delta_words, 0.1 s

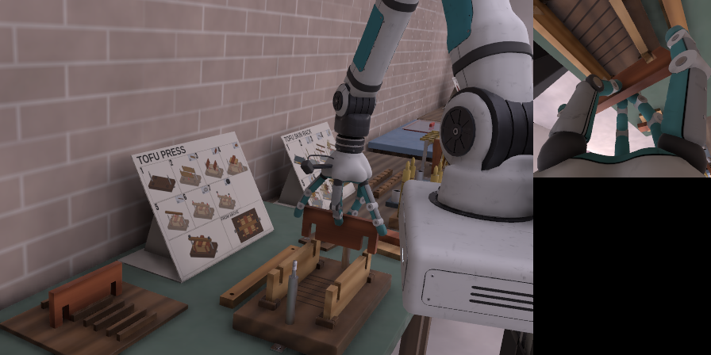R 188 389 1141, 0 100 0, 47 0 88, 9, tips 0 -14 145, 89 -29 145, 7 10 145, -7 10 146, -99 -32 141. Base. Camera 563, 2 26 96, 100 -7 0

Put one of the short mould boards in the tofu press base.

R right 1 down 4 tipnear 1 open 4t500528479i500500500m491477483r509476482l499500500 B500500500
